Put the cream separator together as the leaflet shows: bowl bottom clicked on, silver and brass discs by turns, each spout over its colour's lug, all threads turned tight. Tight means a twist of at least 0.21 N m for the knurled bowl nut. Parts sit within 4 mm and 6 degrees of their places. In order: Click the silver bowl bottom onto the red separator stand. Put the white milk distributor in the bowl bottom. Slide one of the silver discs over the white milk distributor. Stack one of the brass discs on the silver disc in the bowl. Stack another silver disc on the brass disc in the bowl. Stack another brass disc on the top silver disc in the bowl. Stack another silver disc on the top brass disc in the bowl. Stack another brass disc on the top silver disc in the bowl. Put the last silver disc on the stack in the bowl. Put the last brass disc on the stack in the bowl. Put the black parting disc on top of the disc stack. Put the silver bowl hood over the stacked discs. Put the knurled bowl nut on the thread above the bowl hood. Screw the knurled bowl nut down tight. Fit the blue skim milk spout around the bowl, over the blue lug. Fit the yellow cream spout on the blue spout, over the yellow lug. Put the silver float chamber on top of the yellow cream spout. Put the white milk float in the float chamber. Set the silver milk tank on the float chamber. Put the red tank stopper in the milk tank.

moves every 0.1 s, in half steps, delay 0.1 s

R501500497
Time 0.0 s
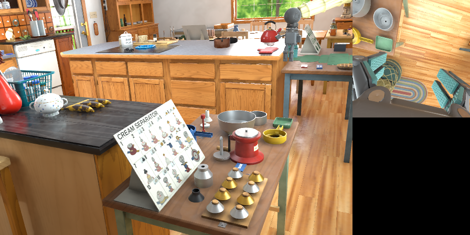C519 R652585699499600500550500587112e772499708

B500500502
B500500508
B500500517
B500500525
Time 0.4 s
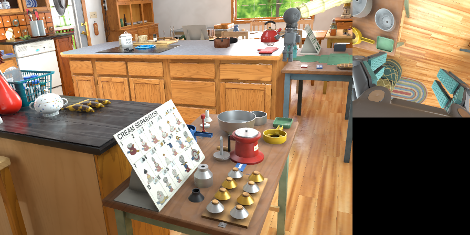C519 R649585696499600500548500588112e768499709

B500500533
R500500496 B500500541
B500500548
B500500555
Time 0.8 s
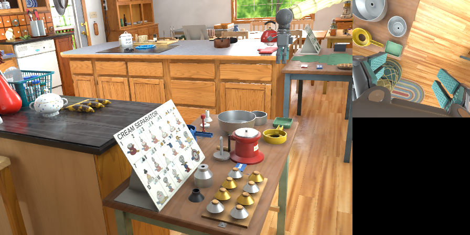C519 R632585682499600500537500593112e749499708

R501500497 B500500561
B500500567
B500500571
R501500497 B500500576
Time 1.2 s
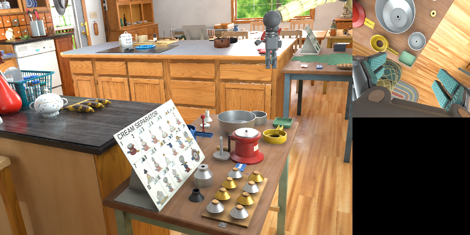C519 R609585654500600500518500598112e718499703

B500500579
R501502497 B500500582
B499500585
B499500585
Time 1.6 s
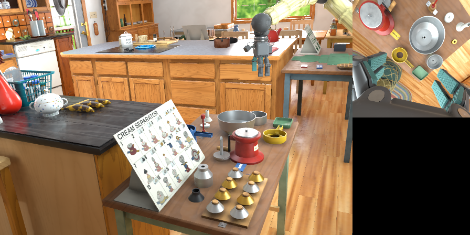C519 R588585614500600500494500600112e683499688

R504498498 B500500583
B501500582
B500500580
B500500578
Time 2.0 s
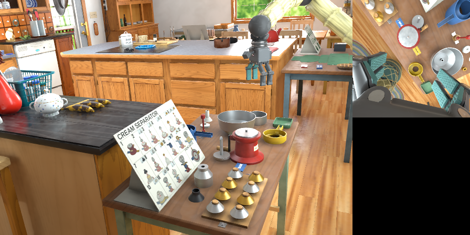C519 R578584573500600498470501595112e650498662

B501500575
B501500571
B500500565
B500500560
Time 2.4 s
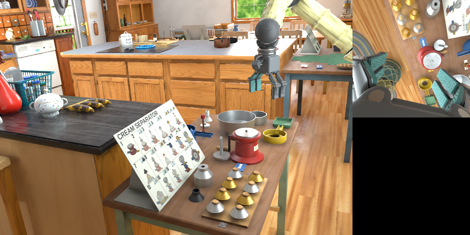C519 R578585529500600500450500587112e629497632

B500500553
R491506518 B500500546
B500500539
B500500531
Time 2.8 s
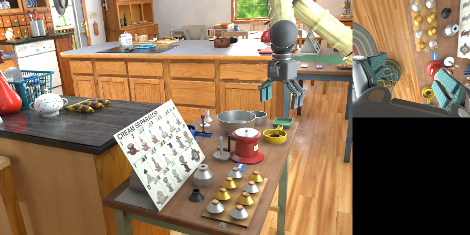C519 R582585505500600499438500579112e618498615

R505500496 B499500523
B500500516
R503502501
B504500501
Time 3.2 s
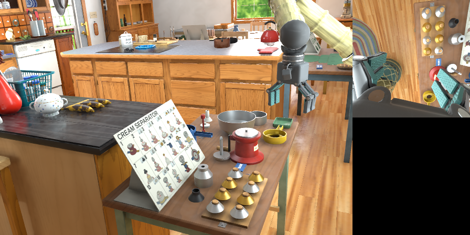C519 R585585496500600500434500575112e615497607

B513500499
B523500499
B533500499
R500502496 B542500499
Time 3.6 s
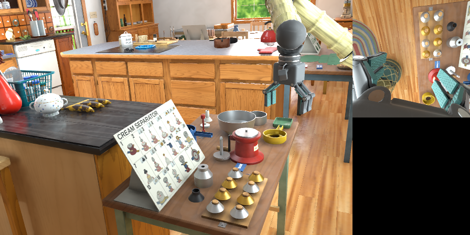C519 R578585491500600499434500575112e608498602

B550500499
B557500499
B562500499
B566500500
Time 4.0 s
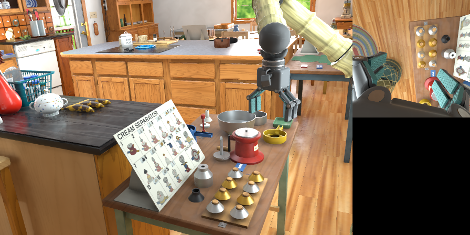C519 R560585475500600499434500576112e591498587

B568500500
B569500499
B569500500
B567500500
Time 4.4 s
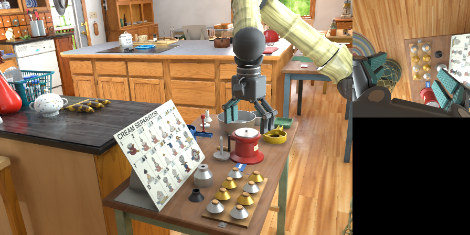C519 R538585456500600499435500576112e568498568

B562500500
B556500500
B550500499
B542500499
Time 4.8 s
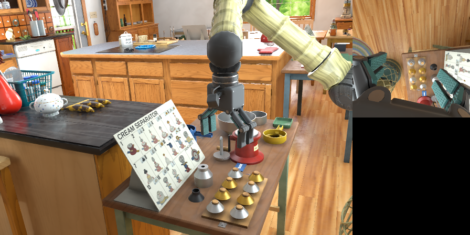C519 R520585440500600500435500576112e549499554

B532500500
B522500500
B512500500
B504500498
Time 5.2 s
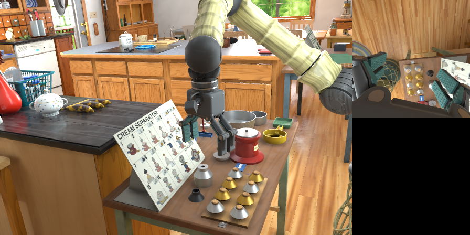C519 R512585433500600500435500576112e542499547

B500500492
B500500484
B500500476
R502498499 B499500468
